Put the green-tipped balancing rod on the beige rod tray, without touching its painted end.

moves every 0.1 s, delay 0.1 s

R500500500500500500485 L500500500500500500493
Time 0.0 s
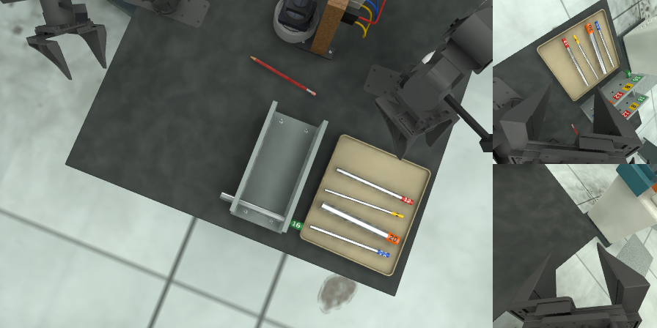C582 R418718325513556418435442450075 L577707283485588456412468466075

R502501497500497503500 L498499499500495503500
R505502492499492508484 L495498497501486508494
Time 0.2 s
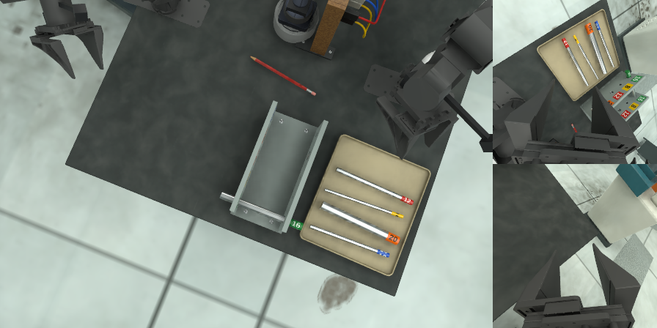C582 R419718325513556418435442450060 L577707283485588456411468466068

R510503486498485515500 L491496494502474515500
R514504481497478522485 L488494490502463522493
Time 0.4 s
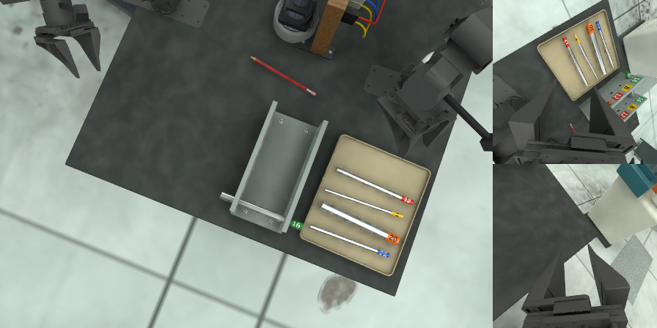C582 R420718324514556418437441449045 L577708284485589457413467463062

R516506477495474527500 L484490486501454529500
R515508474494472531485 L480486483500449534494
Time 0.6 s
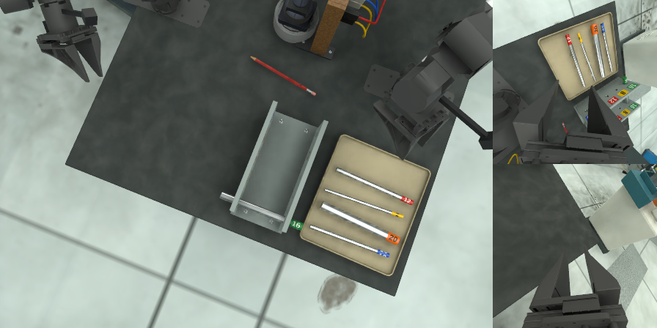C582 R424719321520556419451434442030 L575708283485589457425461446055

R515509470493471533500 L476486482501446537500
R515509467492471534485 L471486482502446539493
